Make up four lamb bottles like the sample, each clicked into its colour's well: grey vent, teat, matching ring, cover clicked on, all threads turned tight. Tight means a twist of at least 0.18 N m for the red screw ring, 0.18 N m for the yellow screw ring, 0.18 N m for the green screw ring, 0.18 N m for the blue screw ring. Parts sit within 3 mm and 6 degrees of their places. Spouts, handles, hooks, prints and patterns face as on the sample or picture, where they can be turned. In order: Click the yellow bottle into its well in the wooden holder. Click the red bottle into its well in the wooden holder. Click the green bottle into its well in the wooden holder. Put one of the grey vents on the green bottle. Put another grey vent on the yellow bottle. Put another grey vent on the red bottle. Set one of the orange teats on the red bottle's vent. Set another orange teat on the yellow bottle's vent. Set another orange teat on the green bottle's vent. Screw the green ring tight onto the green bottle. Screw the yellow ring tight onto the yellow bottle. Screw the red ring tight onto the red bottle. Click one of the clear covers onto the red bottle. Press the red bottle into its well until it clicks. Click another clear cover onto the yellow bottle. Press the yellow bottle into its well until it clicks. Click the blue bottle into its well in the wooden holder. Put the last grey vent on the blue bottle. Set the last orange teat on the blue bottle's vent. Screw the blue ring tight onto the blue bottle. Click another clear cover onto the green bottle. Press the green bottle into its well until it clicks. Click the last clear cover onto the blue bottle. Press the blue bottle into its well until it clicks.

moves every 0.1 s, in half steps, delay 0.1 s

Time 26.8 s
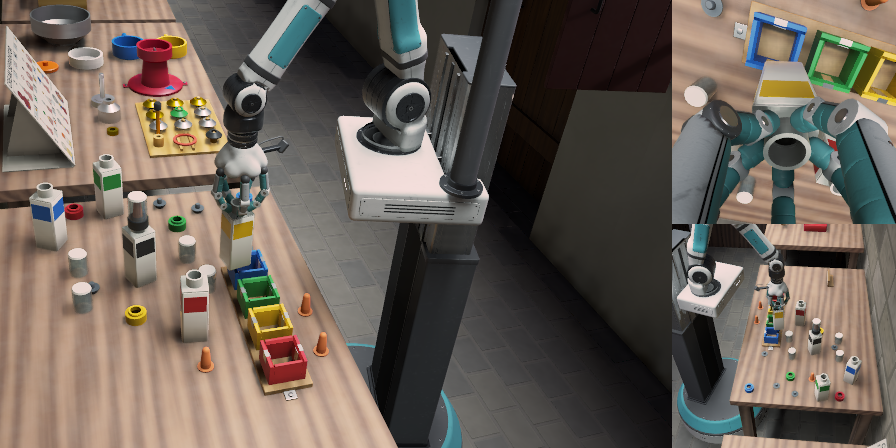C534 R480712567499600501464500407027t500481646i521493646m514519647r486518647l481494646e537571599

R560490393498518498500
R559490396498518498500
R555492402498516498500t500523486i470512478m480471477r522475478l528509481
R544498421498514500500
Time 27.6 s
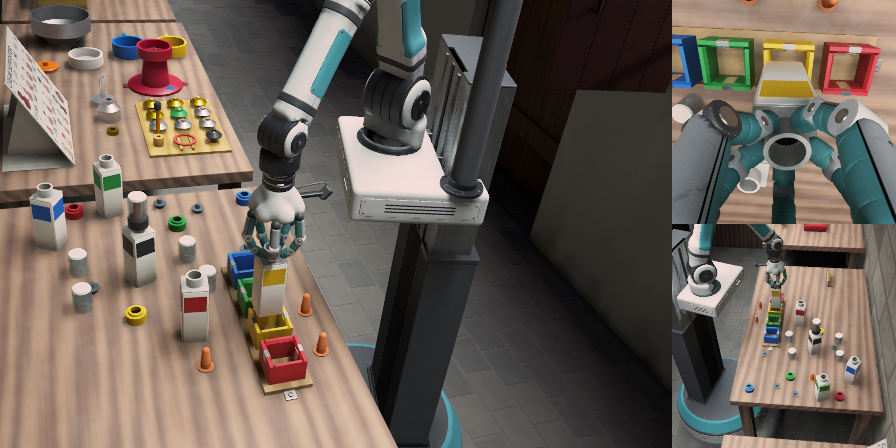C534 R497714536500600501447501415027t500481646i521493646m514519647r486518647l481494645e538573588

hold
hold
R500498502
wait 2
R500498502
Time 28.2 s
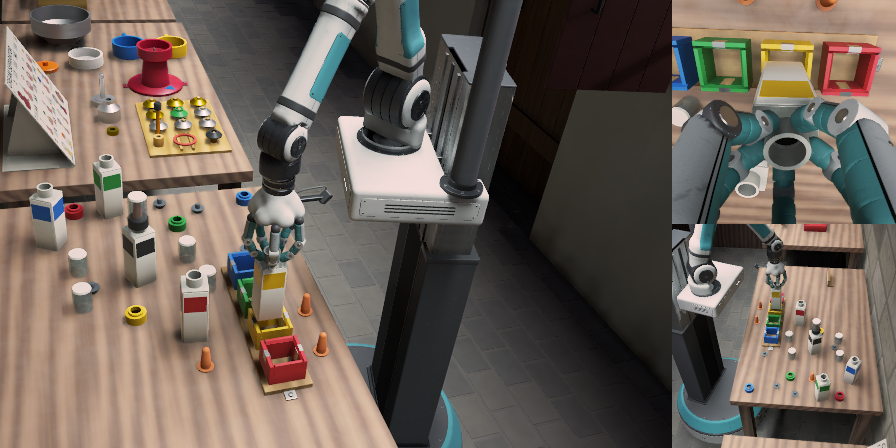C534 R497714536499600500446500416027t500481646i521493646m514519647r486518647l481494645e537573587

hold
R500498502
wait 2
R508506501
R514514499i470513478m480471476r523475478l527509482
R512526499
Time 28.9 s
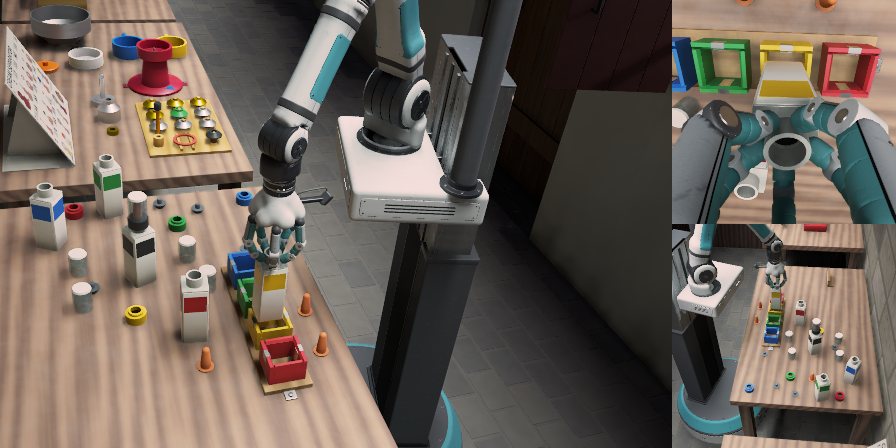C534 R498716535500600500446500416027t500481646i521493646m514519647r487518647l481494646e537574586

R506536502
R502542504
R500544504
R500542504
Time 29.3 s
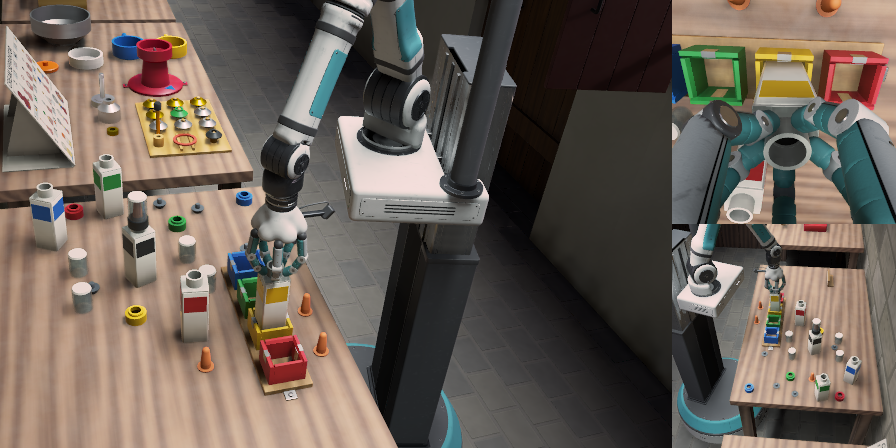C534 R499727535500600500446500416027t500481646i521494646m514519647r487518647l481495646e532577580

R500538504
R500532504
R500526502
R500528502498502500500t500524485i469509478m480472477r520473478l529509479
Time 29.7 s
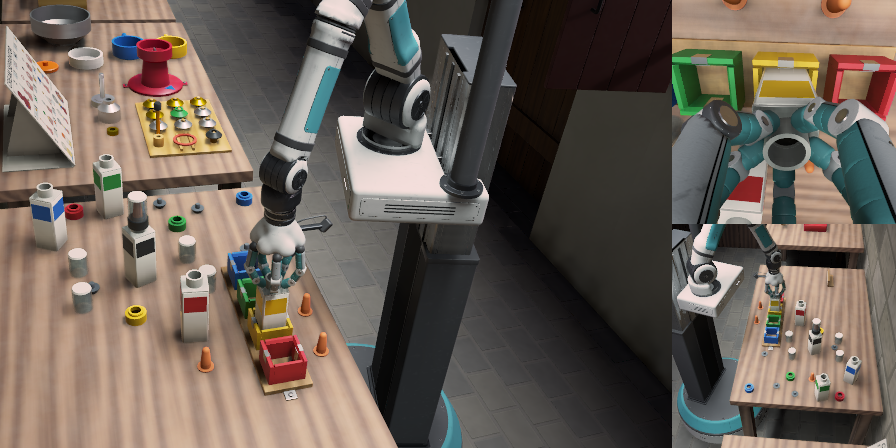C534 R499731536500600500446500416027t500481646i521494646m514518646r487518646l481494646e529579576

R500534498
hold
hold
R500518500502502500500t500518490i476509485m484479485r515479485l523507485
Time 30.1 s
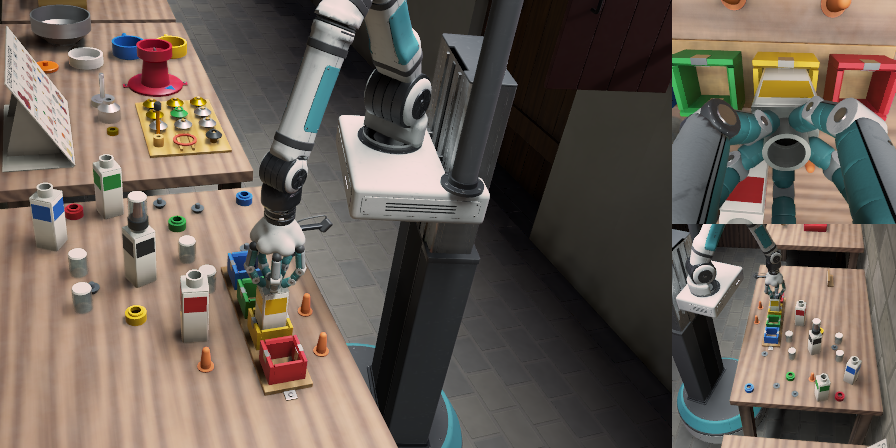C534 R499731536500600500446500416027t500481646i520492646m514518646r487518646l481494646e528580575

R500504500500504500500t500506497i491503496m494492496r506492496l508503496
R500500500500504500500t500500499i500501500m500500501r500501500l500501500
Rt500500499i500501500m500501500r500501500l500501500
R500502500t500500499i500501500m500501500r500501500l500500499
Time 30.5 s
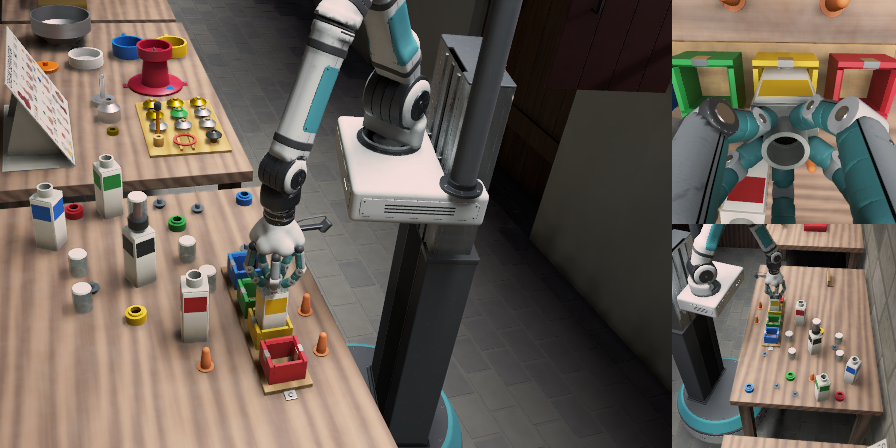C534 R499731536500600500444500417030t500478646i522491647m515519647r485519647l479493646e529580576

R500504500i500500499l500500499
Rt500499500i502500500m502503500r499503500l498500500
Rt500493500i507499500m504507500r496507500l494498500
R500492500500498500500t500488500i512498500m507512500r493511500l489497500
R500478500500496500500t500483500i517497500m509515500r491514500l485495500
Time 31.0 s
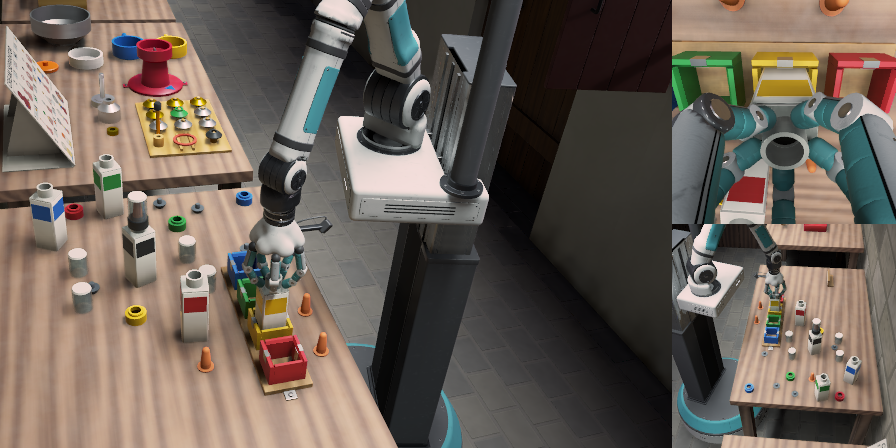C534 R498731536500600500445500417042t500472646i527490646m518524646r483524646l474492646e529579576

R498454502t500490500i510498500m505508500r495507500l491497500
R494440504t500497500i503499500m501501500r499502500
R474454504500502500500l500500501
R448476502500504500500
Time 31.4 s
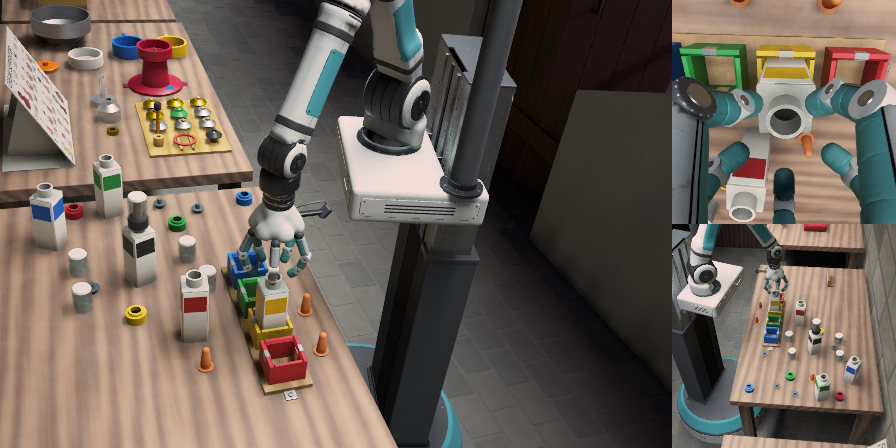C534 R496721536500600500445500416058t500463646i535488646m522531646r478530646l465489646e533576583

R418492500500508500500
R396498499500510500500
R386502502500510500500
R390502502500510502500
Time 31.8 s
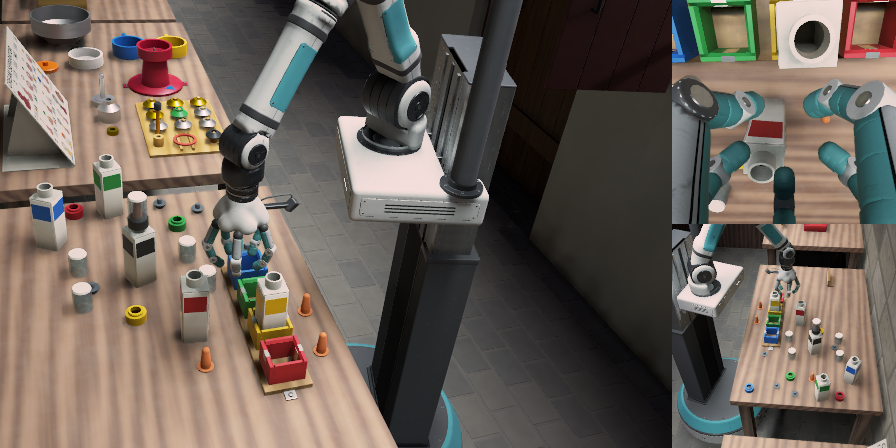C534 R471720535501600500439500421057t500463646i535489646m521530646r479530646l466489647e523580581

R412506502500508502500
R436510503500506502500
R466518500500504502500
R488522501
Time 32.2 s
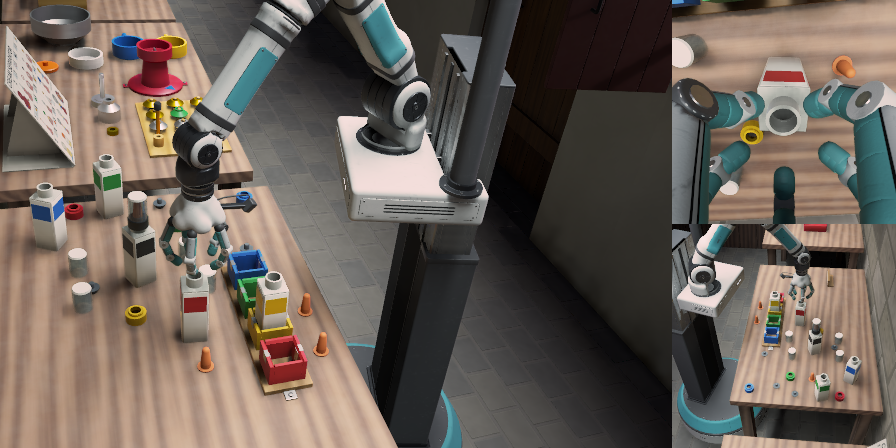C534 R459723535500600500436500423057t500463646i535489646m521530646r479530646l466489647e514585578

R500514502
R502502502498502500500
hold
hold
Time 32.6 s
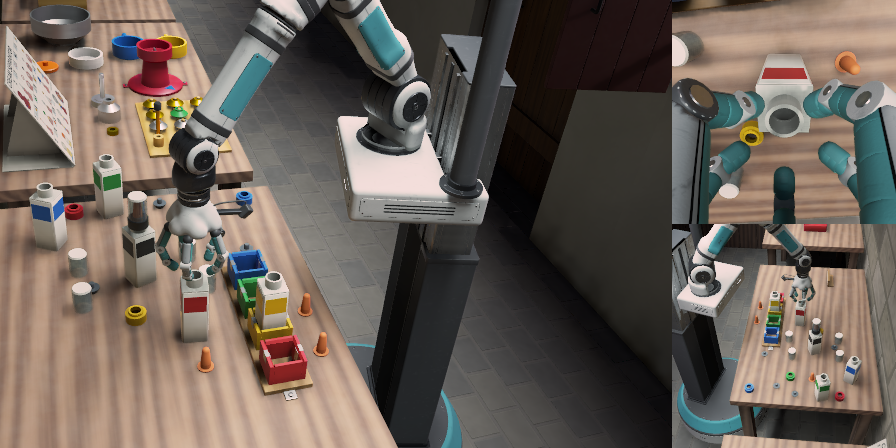C534 R459724535500600500435500424057t500463646i535489646m521530646r479530646l466489647e513586577

hold
hold
R504498504
hold
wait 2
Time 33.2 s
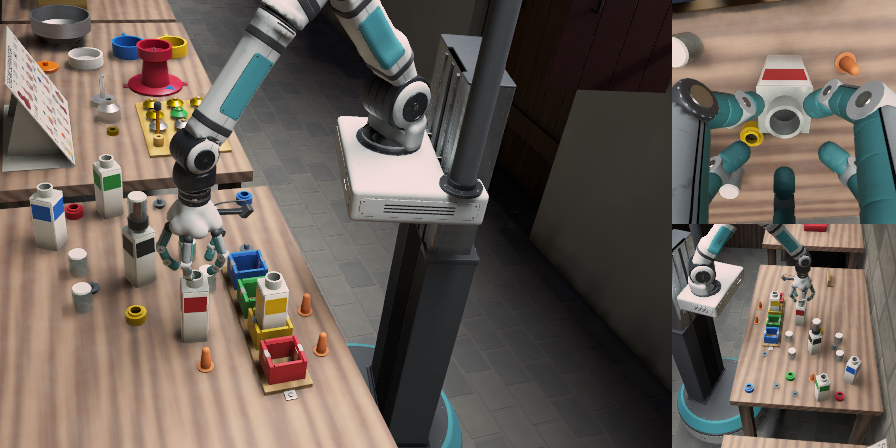C534 R459724535500600500435500424057t500463646i535489646m521530646r479530646l466489647e513586577

R502506502t500503501i498501501m499498501r501498501l504501500
R502516502t500504501i497501501m498497501r502497501l505502500
R502528502t500505500i496501500r502496500l505502499
R502534502t500506500i495502500m497496500r503495500l506502500
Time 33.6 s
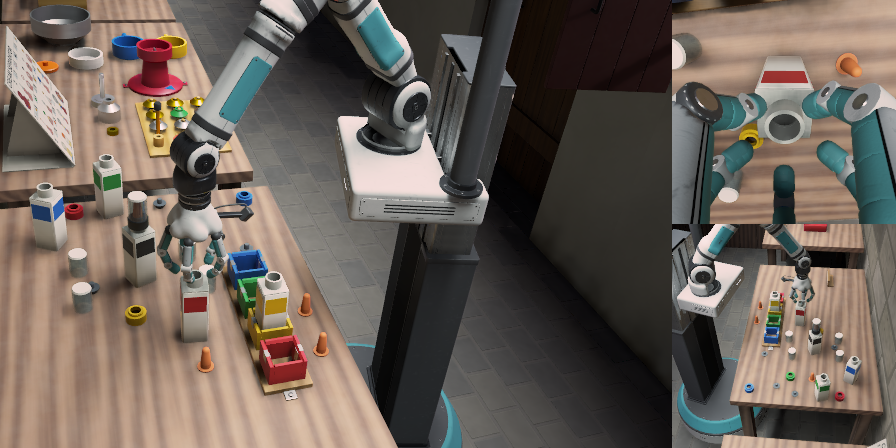C534 R459728535500600500435500424051t500467647i532489647m520527647r480528647l470490647e511588576

R502530502t500506500i495502500m496495500r503495500l505502500
R502520502t500505500i495502500r503496500l505501500
R502508502t500506500i495502500m496495500r504496500l505501500
Rt500506500i495502500m496495500r504496500l505501500
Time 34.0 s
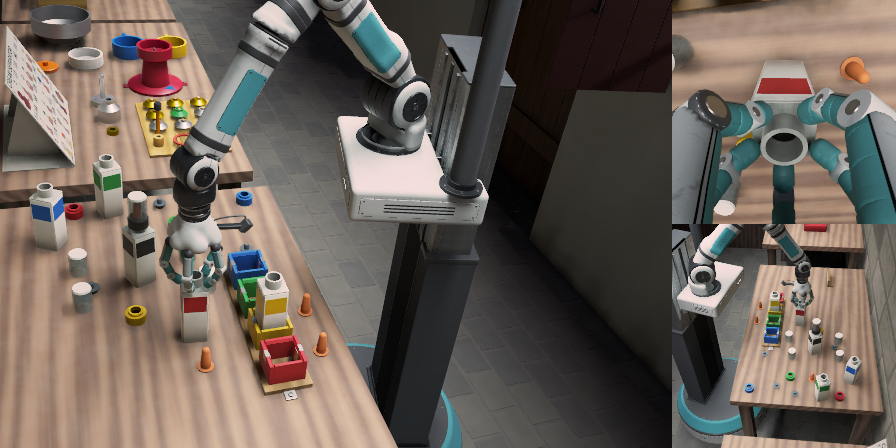C534 R459733535500600500435500424037t500475647i526492647m516522647r484522647l476492647e509590574

Rt500506500i495502500m496495500r503496500l505502500
R502498502t500506500i495501500m496495500r503495500l505502500
Rt500501500i495501500m499499500r503495500l506502500
Rt500500499i497501500m499499499r500499499l501500499
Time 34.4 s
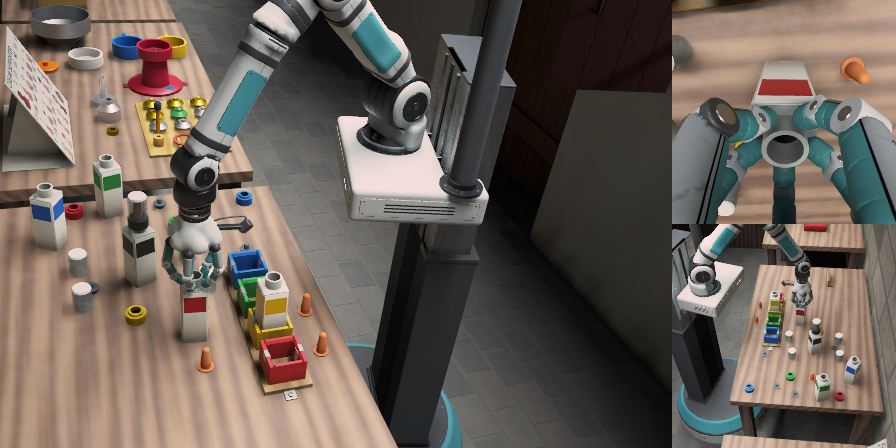C534 R459733535500600500435500424031t500478648i523493648m514520648r486519648l479493648e509590574

R502498502t500511495i488504494m491488493r508489493l513504493
R502488502t500520489i476508485m484478484r515480485l524508484
R502470502500498500500t500526485i469510478m479471477r520473478l532511477
R504442498500496502500t500524485m480472477
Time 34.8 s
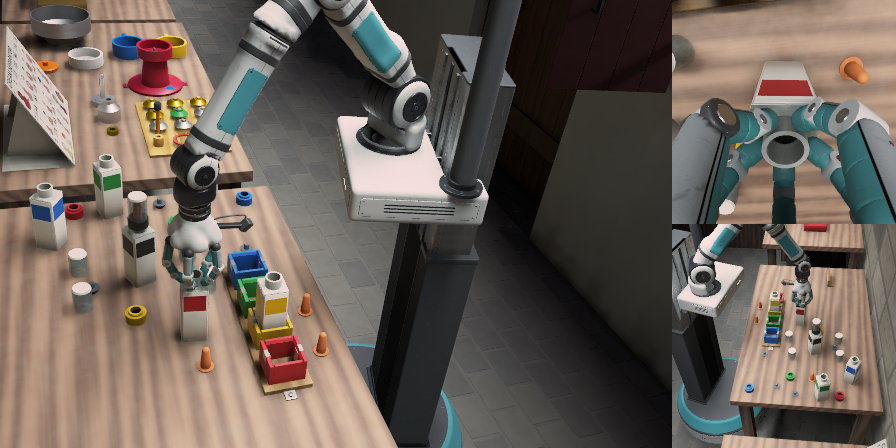C534 R459730535500600500436500424027t500480647i521494646m513518647r487518646l481493646e510589575

R507424489l530510479
R514428471500496500500i470508479
R523444452t500523486
R543464433500496500500
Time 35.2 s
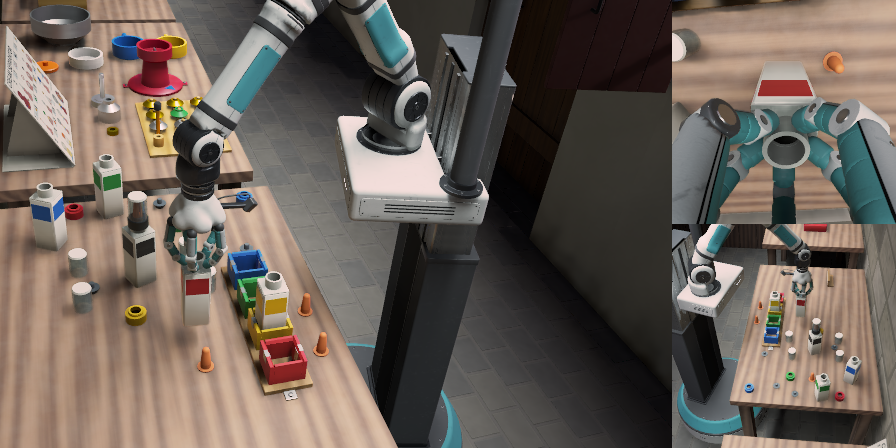C534 R462716529500600500438500422027t500480646i521494646m513518647r487518646l481494646e518583577

R567478423500494500500
R594484437500494498500
R611484458500494500500
R621484477498494500500
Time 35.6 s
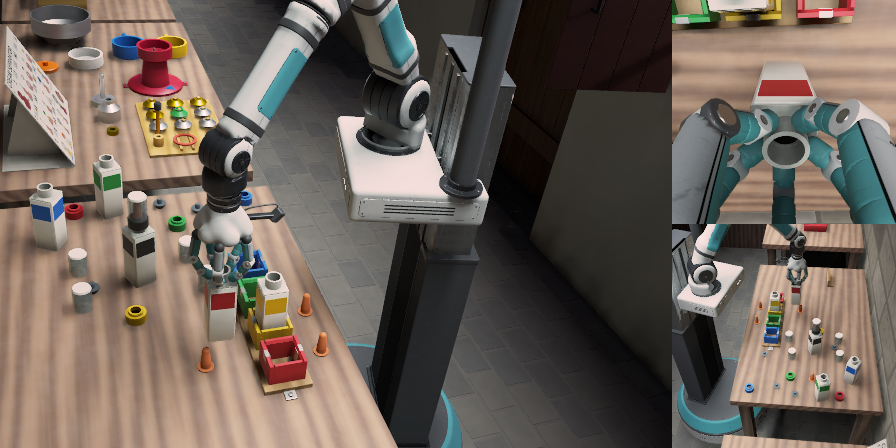C534 R484712514499600501442500419027t500480646i521494646m513518647r487518646l481494646e528581574

R620486489
R604492495500496498500
R584500498500496498500
R552512500500496498500
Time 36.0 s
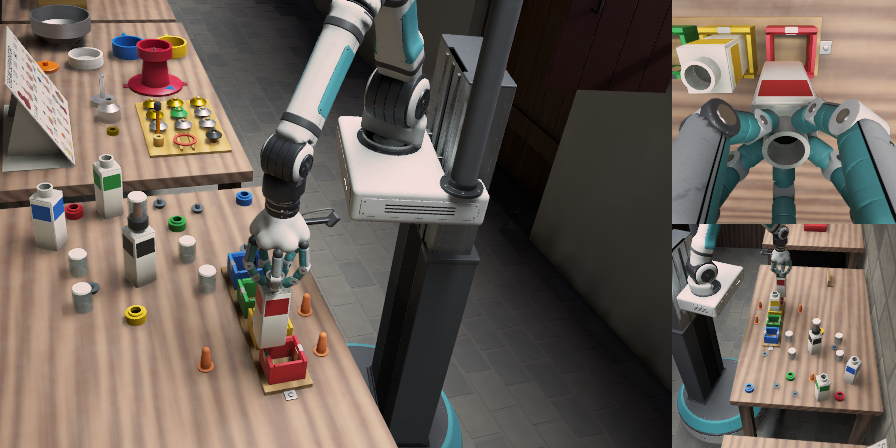C534 R504711512499600500444500417027t500480646i521494646m513518647r487518646l481494646e538577577

R522518500i469507479m479473477r520475479
R506514502
hold
hold
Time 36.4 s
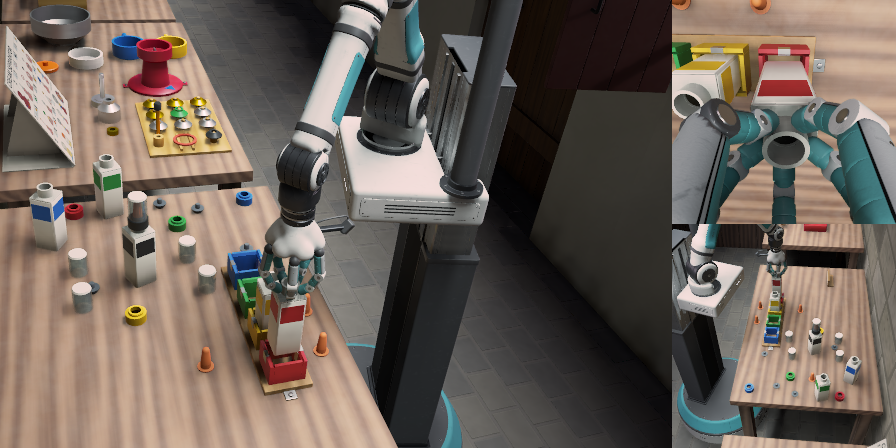C534 R507714512500600500445500417027t500480646i521494646m513518647r487518646l481494646e538577576

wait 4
R498498502
hold
hold
hold
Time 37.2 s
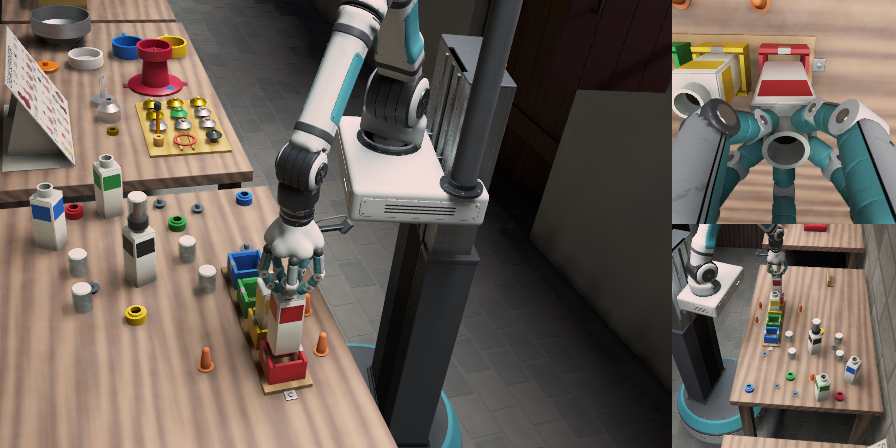C534 R506714512500600500445500417027t500480646i521494646m513518647r487518646l481494646e538577576

R504512502500502500500
R504526502r521476479
R504538502
R502546502
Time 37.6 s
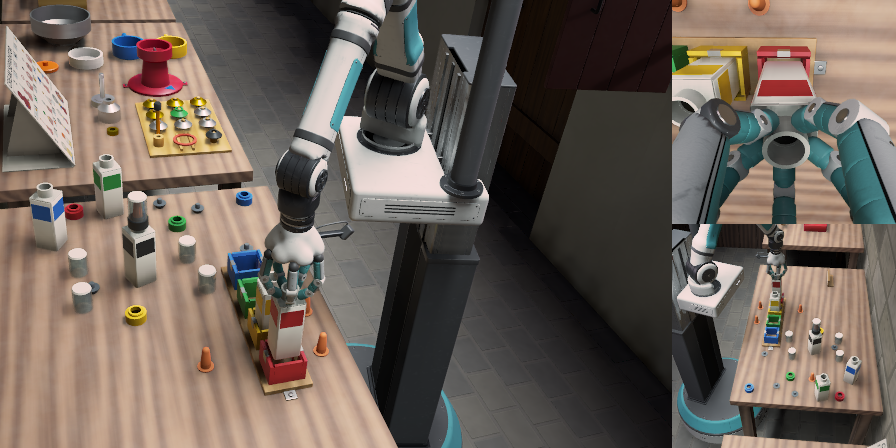C534 R507719512500600500444500417027t500480646i521494646m513518647r487519646l481494646e536579572

R500552504
R500550504
R500542504
R500534502
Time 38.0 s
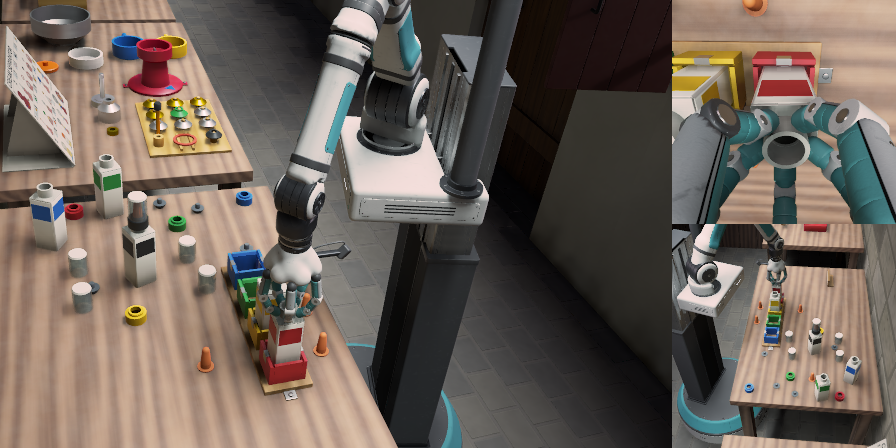C534 R507731512500600500444500417027t500480646i521494646m513518647r488518646l481494646e533584565

R500526502
R502532502i471509479m480473478r518474479
R502534500
hold
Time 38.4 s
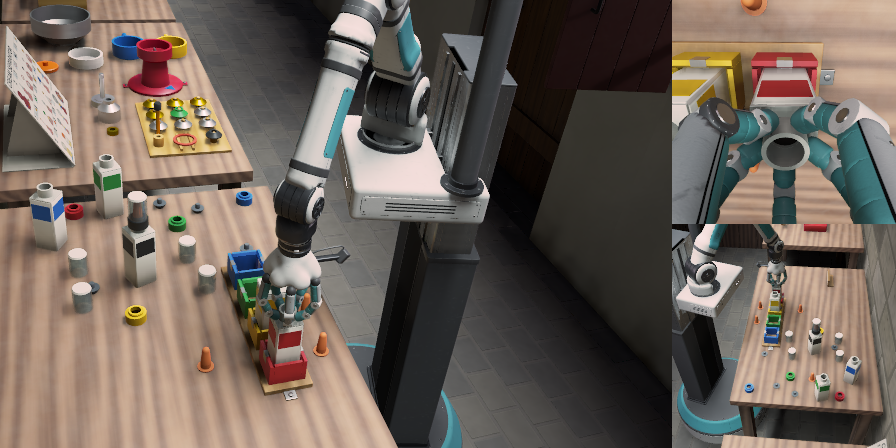C534 R507731513500600500444500417026t500480646i521494645m513518646r487517646l481494646e532585564

hold
R502516502500504500500t500512494i484505492m489485491r510486492l517506491
R502504502500506500500t500501500i499500500m500500501r501500500l501500500
R502502502t500499500i500501500r499500500l499500500
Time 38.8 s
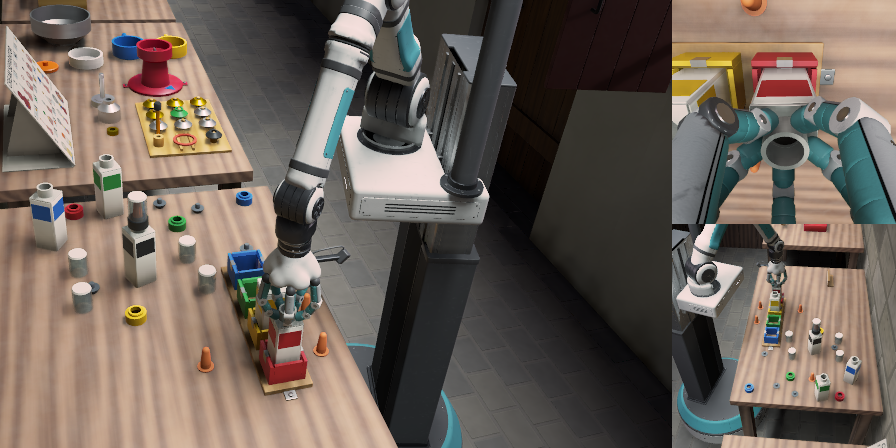C534 R507731513500600501443500418028t500479647i521493646m514518647r487518646l480493646e532584564

Ri500501500m500501500r499500500
R502504500t500500499i500501499r500500499l500500499
R502504500t500500499i501500499m501502499r500501499
R502504500t500496499i505499499m503505499r498504499l496499499
Rt500491500i510497500m506509500r495508500l491497500
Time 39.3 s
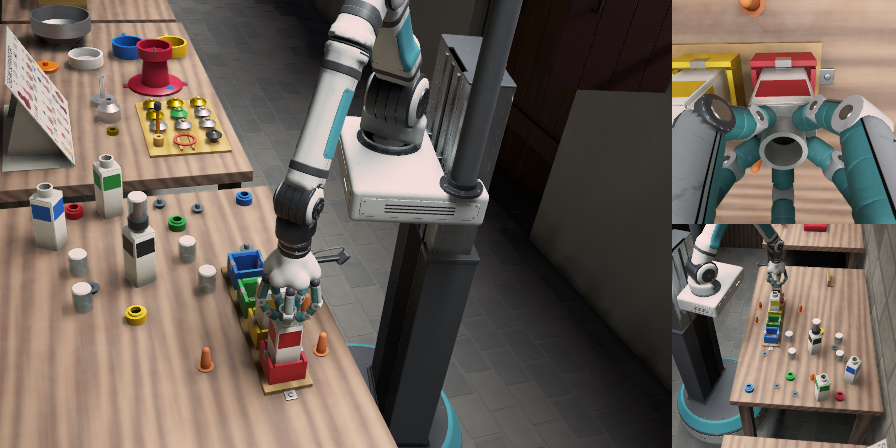C534 R507731512500600501442500418034t500476645i524492645m515520645r484521645l477492645e532585564

R502492500498498500500t500485500i512496501m508513500r493511501l486496500
R502476502498496500500t500484501m509513501l485496501
R500454506t500492501i504498501m504506501r497505501l492498501
R497440510t500500501m500500501r499501501l499500501
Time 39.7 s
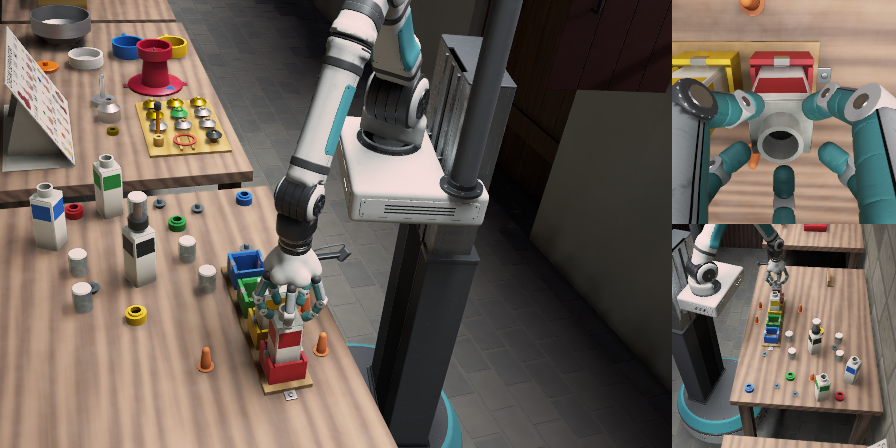C534 R507726512500600500444500417061t500461646i534489646m523532646r478530646l464488646e534582568

R488452529500498500500t500503500r500499500
R478474552t500503500
R463490577502496500500
R453498598502494500500
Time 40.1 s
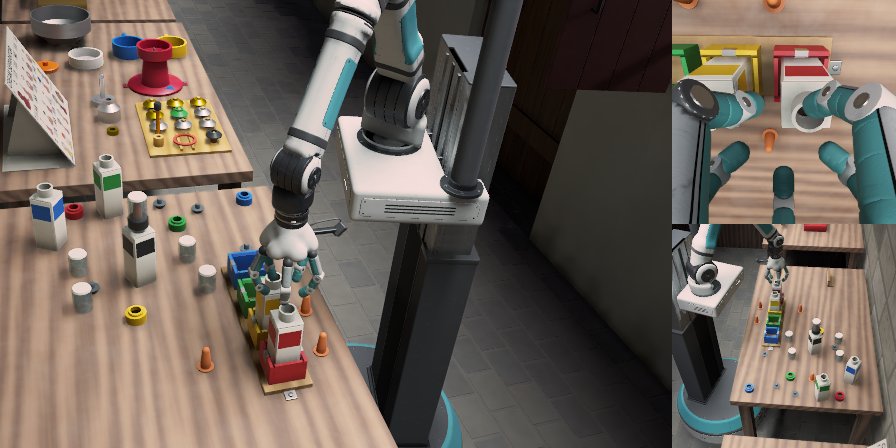C534 R502719523500600500445500416056t500464647i534489647m521530647r478529647l465489647e535577578

R448500608500494500500
R446500610500494502500
R444500612500494502500
R444500610502494502500
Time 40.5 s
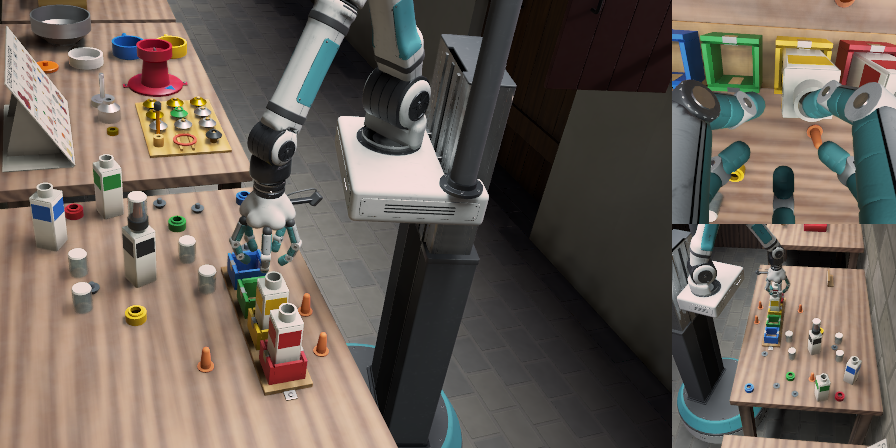C534 R490720546500600499449499414056t500464647i534489647m521530647r478529646l465489647e533574588

R436500607502494500500
R427500599502494500500
R416498592502494502500
R410498587502494502500
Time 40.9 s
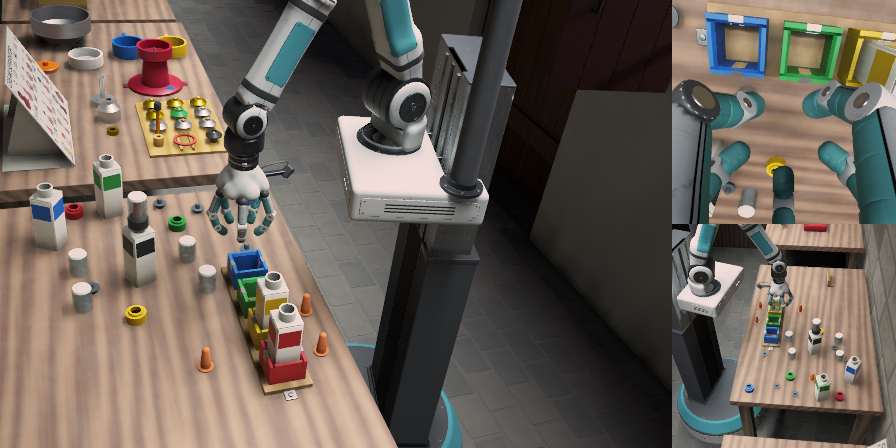C534 R474720568500600499453500412056t500464647i534489647m521529647r478529646l465489647e527574595

R406500583502492502500
R404500581502492502500
R406500581502494502500
R406500583500494502500
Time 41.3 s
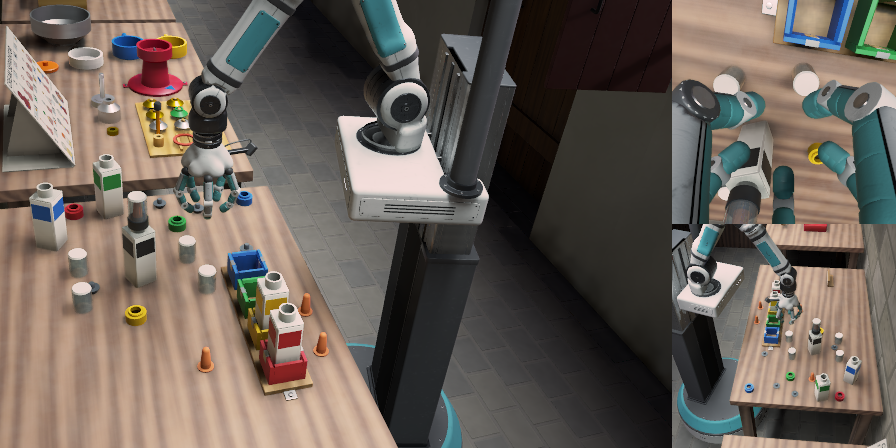C534 R451720588500600500458500409056t500464647i534489647m521529647r478529646l465489647e516578600

R406498583500494502500
R406498581502494502500
R408500581502494500500
R408500581502494500500
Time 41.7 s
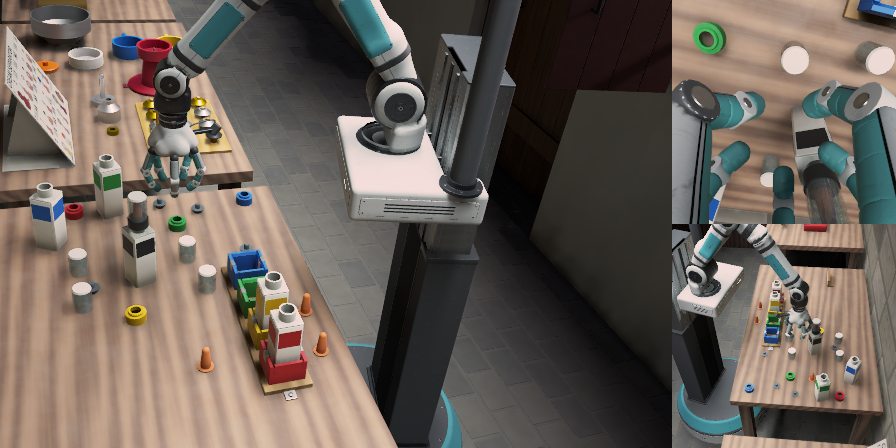C534 R432720603501600500462500407056t500464647i534489647m521529647r478529646l465489647e504585607

R408498581500494502500
R408498581500494502500
R408498583500494502500
R408500581502494502500
